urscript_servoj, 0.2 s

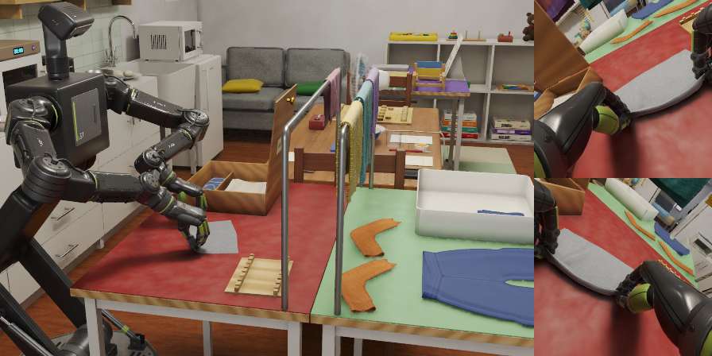R joints 70 53 -99 115 -153 42 -109, 469 -129 806, 8 18 -98, 93 34 13, 0, tips 15 38 124, 21 51 126, 4 52 125, -12 49 120, -27 53 109. L joints 69 19 -104 117 20 -102 124, 415 27 806, 19 -7 -98, -93 -35 -16, 0, tips 15 -39 123, 20 -52 126, 5 -50 125, -12 -48 120, -28 -51 109. Torso joints 389. Base. Camera 1045 -1751 1527, -21 93 -30, 98 22 -1
servoj([1.2181, 0.9240, -1.7234, 2.0134, -2.6667, 0.7359, -1.8938]) # right
rq_move(255) # right
set_thumb([0.015, 0.038, 0.124]) # right
set_index([0.021, 0.051, 0.126]) # right
set_middle([0.004, 0.052, 0.125]) # right
set_ring([-0.012, 0.049, 0.120]) # right
set_little([-0.027, 0.053, 0.109]) # right
servoj([1.1973, 0.3312, -1.8185, 2.0506, 0.3456, -1.7805, 2.1681]) # left
rq_move(255) # left
set_thumb([0.015, -0.039, 0.123]) # left
set_index([0.020, -0.052, 0.126]) # left
set_middle([0.005, -0.050, 0.125]) # left
set_ring([-0.012, -0.048, 0.120]) # left
set_little([-0.028, -0.051, 0.109]) # left
set_torso([0.389])
set_base([0.000, 0.000, 0.0000])

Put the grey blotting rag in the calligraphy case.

servoj([1.2100, 0.9281, -1.7237, 2.0204, -2.6761, 0.7376, -1.8888]) # right
set_thumb([0.016, 0.043, 0.122]) # right
set_index([0.021, 0.050, 0.124]) # right
set_middle([0.004, 0.054, 0.124]) # right
set_ring([-0.012, 0.054, 0.121]) # right
set_little([-0.028, 0.057, 0.109]) # right
servoj([1.1895, 0.3285, -1.8226, 2.0524, 0.3404, -1.7855, 2.1727]) # left
rq_move(254) # left
set_thumb([0.016, -0.043, 0.122]) # left
set_index([0.020, -0.050, 0.124]) # left
set_middle([0.004, -0.053, 0.124]) # left
set_ring([-0.012, -0.054, 0.121]) # left
set_little([-0.028, -0.055, 0.109]) # left
set_base([0.000, 0.000, -0.0001])
